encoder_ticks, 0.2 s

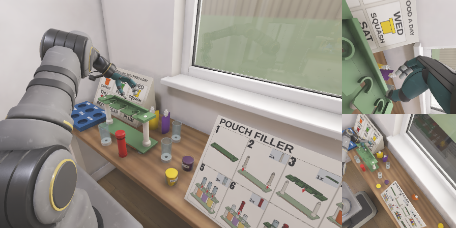R joints -42 56 17 54 -62 79 57, 506 325 217, -1 -54 -84, 100 1 -2, 40, tips 13 13 104, 17 65 105, 3 65 105. Torso joints 548. Base. Camera 59 -236 532, 69 51 -51, 61 -79 4
1570,2682,2240,2663,1337,2950,2697,40,13,13,104,17,65,105,3,65,105,548,0,0,2048

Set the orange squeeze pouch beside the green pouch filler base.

1674,2539,2250,2863,1355,2854,2733,41,12,12,104,17,65,105,3,65,105,548,0,0,2048
